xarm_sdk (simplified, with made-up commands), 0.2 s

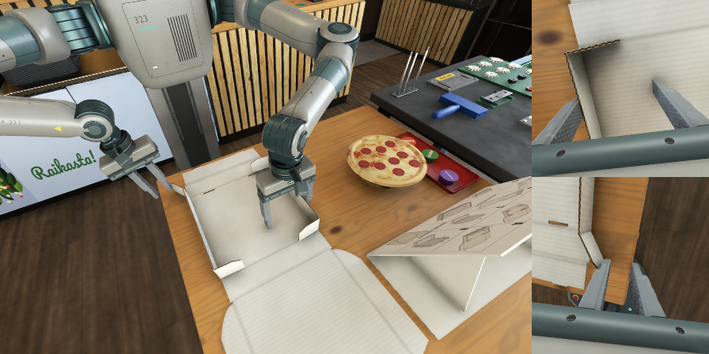R 425 -195 33, 1 20 -98, -4 -98 -20, 31. L 678 74 16, 0 2 -100, -4 -100 -2, 101. Base. Camera 1011 -139 571, -63 30 -72, 49 87 -6
right.set_servo_cartesian([425.1, -194.8, 32.6, -168.6, 0.2, -2.4])
right.set_gripper_position(207)
left.set_servo_cartesian([677.6, 74.3, 15.8, -178.8, -0.1, -2.4])
left.set_gripper_position(668)
base.move(0.0, 0.0, 0.0)

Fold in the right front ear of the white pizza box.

right.set_servo_cartesian([419.3, -155.6, 25.5, -165.2, -0.2, -2.5])
right.set_gripper_position(247)
left.set_servo_cartesian([676.5, 74.3, 4.8, -176.9, 0.1, -2.3])
left.set_gripper_position(673)
base.move(0.0, -0.1, 0.0)
